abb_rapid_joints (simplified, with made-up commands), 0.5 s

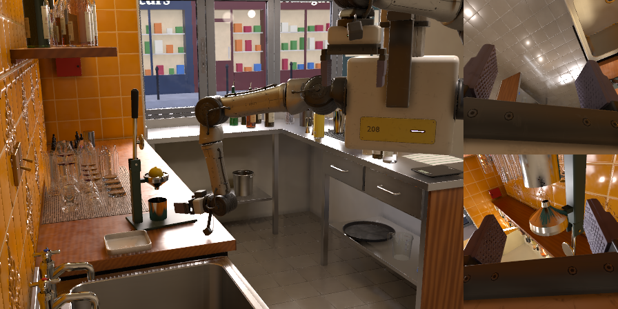R joints 25 85 -112 98 13 -93 0, 37 -733 99, -18 -97 -17, 98 -19 0, 94. L joints 125 -3 -110 50 130 -97 49, 579 -42 603, 0 0 -100, 0 -100 0, 94. Torso joints 594. Camera 1596 142 684, -89 -39 -22, -40 92 -2
T_ROB_R: MoveAbsJ [24.7,85.1,-112.0,97.9,12.8,-93.1,0.2], v10, fine, tool0;
T_ROB_R: g_MoveTo 93.5;
T_ROB_L: MoveAbsJ [124.7,-2.9,-110.0,50.3,129.7,-97.3,49.5], v10, fine, tool0;
T_ROB_L: g_MoveTo 94.0;
Set_torso [594.1];

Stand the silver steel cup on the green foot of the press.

Stop;
